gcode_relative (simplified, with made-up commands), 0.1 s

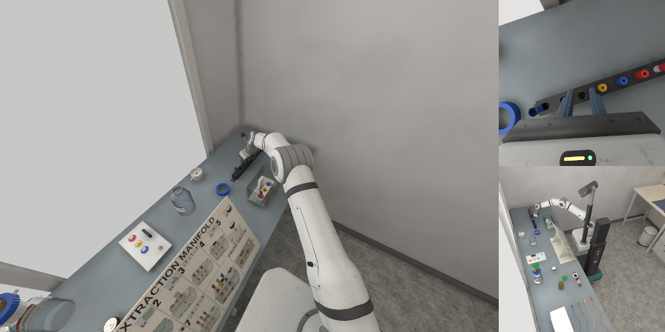R 579 602 68, 10 41 -91, 97 -23 1, 28. Base. Head 33 46. Camera -8 194 755, 59 37 -72, 54 -84 0

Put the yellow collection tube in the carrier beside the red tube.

G91 G1 X0.0 Y0.0 Z0.0 A0.0 B0.0 C0.0 S13.4
